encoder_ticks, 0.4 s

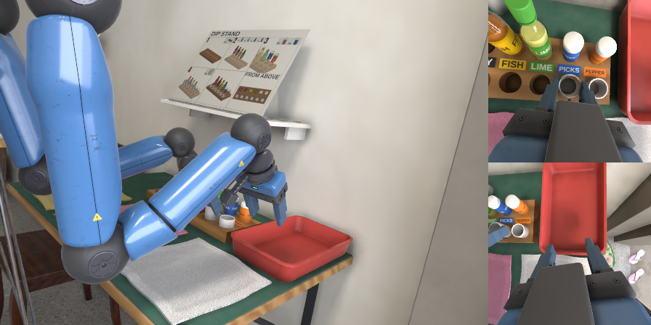R joints 14 2 133 14 -102 -17, 500 -268 135, 56 10 -82, 17 -98 0, 59. L joints -35 13 104 -18 -85 27, 553 -37 68, 59 -5 -81, -9 -100 0, 42. Torso joints 637. Base. Camera -108 -700 384, 74 64 -19, 67 -73 15
2210,2076,3556,2208,886,1853,59,1647,2199,3230,1848,1080,2351,42,637,0,0,2048

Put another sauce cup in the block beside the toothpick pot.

2210,2078,3551,2208,887,1853,59,1648,2193,3211,1849,1104,2359,38,637,0,0,2048
